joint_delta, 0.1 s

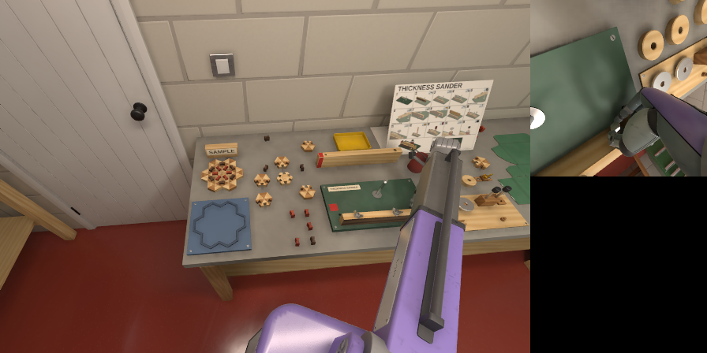R joints 14 81 246 -13 -104 30, 640 -169 46, -74 33 -59, 28 -64 -71, 3, tips 15 32 121, 16 63 122, 6 36 87, -9 32 79, -18 32 70. Torso joints 699. Base. Camera 27 195 831, 57 20 -80, 33 -94 0

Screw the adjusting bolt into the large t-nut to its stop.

R495501495486511509497t502511496i502489497m500498496r500499497l501499496 B500500500
